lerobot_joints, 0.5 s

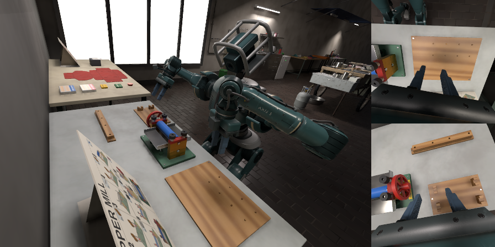R joints 123 75 -91 139 -88 91 -116, 366 -264 168, 50 -1 -87, 0 -100 1, 60. L joints 112 59 -85 111 110 -109 -137, 387 265 174, -1 0 -100, 20 98 0, 38. Torso joints 269. Base. Camera 790 593 522, -53 -70 -48, -82 56 11
{"right_j1.pos": 123.2, "right_j2.pos": 75.0, "right_j3.pos": -91.4, "right_j4.pos": 138.8, "right_j5.pos": -88.2, "right_j6.pos": 90.8, "right_j7.pos": -116.4, "right_grip.pos": 54, "left_j1.pos": 111.7, "left_j2.pos": 59.4, "left_j3.pos": -84.7, "left_j4.pos": 110.9, "left_j5.pos": 109.9, "left_j6.pos": -108.6, "left_j7.pos": -136.6, "left_grip.pos": 34, "t1.pos": 269.2, "forward.pos": 0.0, "left.pos": 0.0, "turn_left.pos": 0.0}

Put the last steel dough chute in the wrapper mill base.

{"done": true}
